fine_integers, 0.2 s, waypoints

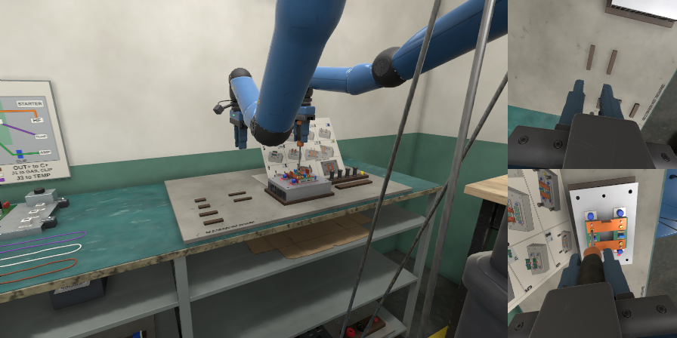R 634 120 227, 0 0 -100, -89 -45 0, 30. L 583 350 217, 7 1 -100, -91 -40 -7, 24. Base. Camera -311 332 386, 96 -3 -28, -3 -100 -1
63351,11967,22721,-26745,16438,-39,3001,58309,34982,21666,-25827,16954,-795,2393,0,0,0

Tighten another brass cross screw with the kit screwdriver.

63248,11941,22586,-22464,21941,-43,2024,58313,35035,21674,-25781,17044,-796,2393,17,3,1
